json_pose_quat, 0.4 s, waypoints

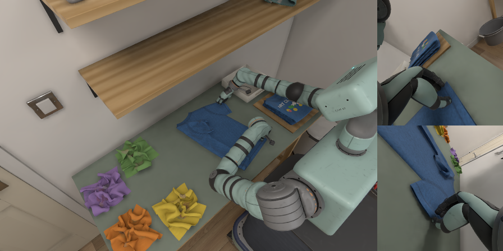R 673 -155 793, 26 1 -97, 11 99 4, 9, tips 13 31 102, 17 52 104, 3 54 104. L 352 -138 793, 0 0 -100, -20 98 0, 26, tips 13 -20 104, 17 -58 105, 3 -58 105. Base. Camera 53 510 1720, 52 -34 -78, -62 -78 -7
{"right": {"position": [0.673, -0.155, 0.793], "rotation": [0.129, 0.059, 0.990, 0.011], "gripper": 0.009, "thumb": [0.013, 0.031, 0.102], "index": [0.017, 0.052, 0.104], "middle": [0.003, 0.054, 0.104]}, "left": {"position": [0.352, -0.138, 0.793], "rotation": [0.001, -0.101, 0.995, 0.001], "gripper": 0.026, "thumb": [0.013, -0.020, 0.104], "index": [0.017, -0.058, 0.105], "middle": [0.003, -0.058, 0.105]}, "base": [0.000, 0.000, 0.000]}

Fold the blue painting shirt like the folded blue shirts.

{"right": {"position": [0.674, -0.155, 0.792], "rotation": [0.129, 0.059, 0.990, 0.010], "gripper": 0.006, "thumb": [0.013, 0.035, 0.101], "index": [0.017, 0.047, 0.103], "middle": [0.003, 0.052, 0.104]}, "left": {"position": [0.352, -0.138, 0.791], "rotation": [0.001, -0.101, 0.995, 0.000], "gripper": 0.020, "thumb": [0.013, -0.025, 0.104], "index": [0.018, -0.055, 0.105], "middle": [0.003, -0.053, 0.105]}}
